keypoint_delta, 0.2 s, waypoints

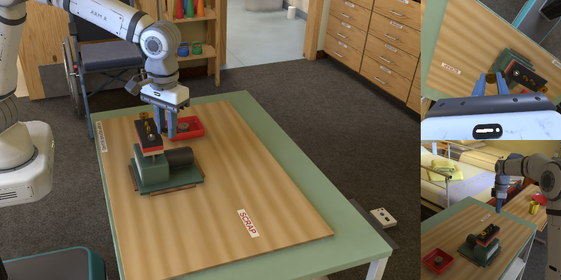R -106 523 857, 0 100 0, -81 0 59, 23. Base. Camera 746, 0 54 84, 100 0 0

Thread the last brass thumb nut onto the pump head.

R453517555485500520516500480 B499500500
